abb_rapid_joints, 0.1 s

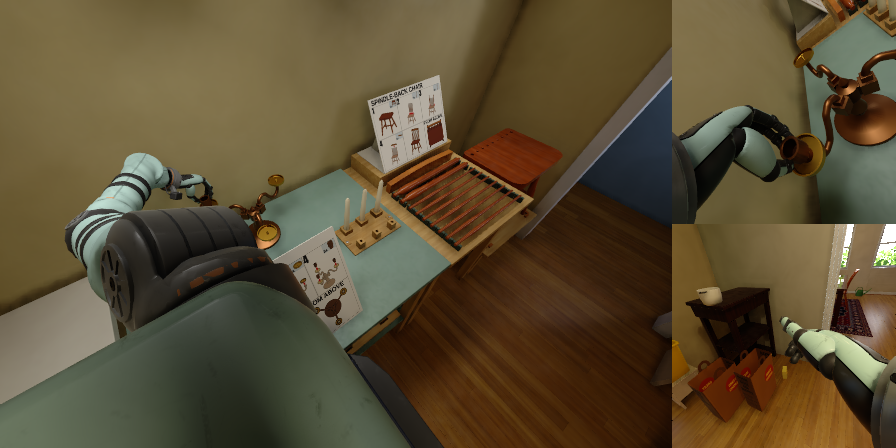R joints -28 44 44 99 55 -53 89, 277 -706 338, 74 6 -67, 8 -100 0, 0, tips 54 81 67, 19 68 88, 4 70 94. L joints -35 54 44 49 114 -61 -39, 43 792 201, 1 0 -100, -87 -49 -1, 16, tips 3 -26 102, 21 -57 105, 4 -54 104. Torso joints 418. Base. Head 54 50. Camera 36 63 786, 37 52 -77, 81 -59 0
T_ROB_R: MoveAbsJ [-27.6,44.1,44.0,98.8,55.3,-53.5,89.2], vmax, fine, tool0;
T_ROB_R: g_MoveTo 0.0;
T_ROB_R: Set_thumb [54.4,80.5,67.3];
T_ROB_R: Set_index [19.0,67.9,88.1];
T_ROB_R: Set_middle [4.2,70.4,93.7];
T_ROB_L: MoveAbsJ [-35.2,54.1,44.0,49.0,113.8,-60.8,-39.2], vmax, fine, tool0;
T_ROB_L: g_MoveTo 16.4;
T_ROB_L: Set_thumb [3.3,-26.3,102.1];
T_ROB_L: Set_index [20.6,-56.9,105.1];
T_ROB_L: Set_middle [4.3,-53.7,104.0];
Set_torso [418.2];
Set_base [0.0,0.0,0.0];
Set_head [54.0,50.0];

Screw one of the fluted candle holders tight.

T_ROB_R: MoveAbsJ [-27.6,44.2,44.0,98.6,55.4,-53.4,89.0], vmax, fine, tool0;
T_ROB_R: Set_thumb [54.0,80.8,67.1];
T_ROB_R: Set_index [19.1,68.0,88.1];
T_ROB_R: Set_middle [4.3,70.1,93.8];
T_ROB_L: MoveAbsJ [-35.3,54.1,44.0,49.2,113.9,-61.0,-39.2], vmax, fine, tool0;
T_ROB_L: g_MoveTo 0.0;
T_ROB_L: Set_thumb [10.3,-53.3,91.1];
T_ROB_L: Set_index [17.6,-36.9,98.1];
T_ROB_L: Set_middle [5.3,-40.7,98.0];
Set_head [53.9,50.0];
